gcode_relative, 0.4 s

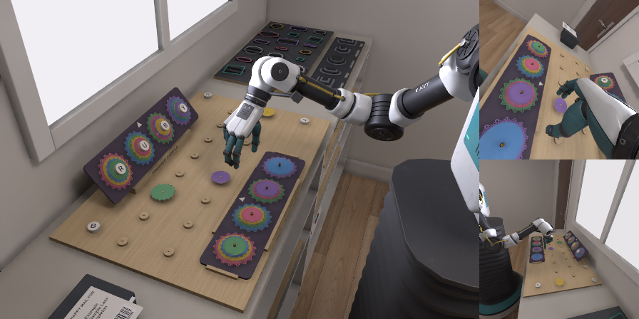R 467 -303 85, 1 1 -100, 52 86 2, 71, tips 15 4 124, 23 90 125, 6 89 125, -10 40 66, -21 39 59. Base. Camera 378 585 756, 9 -79 -61, -99 -13 2

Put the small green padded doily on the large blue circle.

G91 G1 X81.3 Y42.8 Z-3.6 A-0.3 B0.2 C-5.7 S70.4
